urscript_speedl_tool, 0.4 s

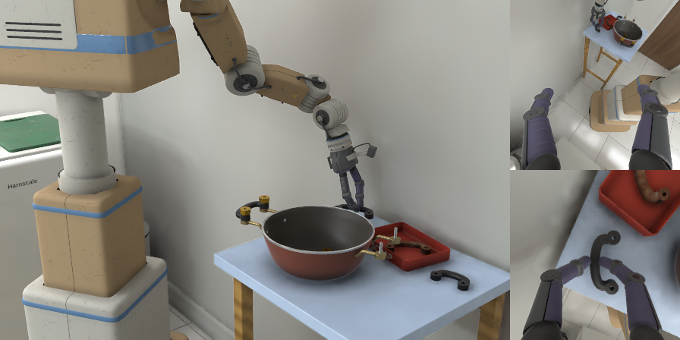R 249 610 1460, 30 94 -17, -49 0 -87, 10, tips 0 -14 145, 0 13 146. L -358 301 1725, 67 66 -33, -28 -19 -94, 126, tips 0 75 146, 0 -74 147. Base. Camera 1459, 0 33 94, 100 1 0

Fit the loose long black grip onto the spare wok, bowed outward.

speedl(in_tool([0.062, 0.000, -0.170, 0.01, 0.00, 0.00]), a=5) # right
rq_move(255) # right
set_thumb([0.000, 0.014, -0.007]) # right
set_index([0.000, -0.019, -0.010]) # right
speedl(in_tool([-0.001, 0.001, -0.001, 0.00, 0.00, 0.00]), a=5) # left
rq_move(0) # left
set_thumb([0.000, 0.000, 0.000]) # left
set_index([0.000, 0.000, 0.000]) # left
set_base([0.000, 0.000, 0.000])
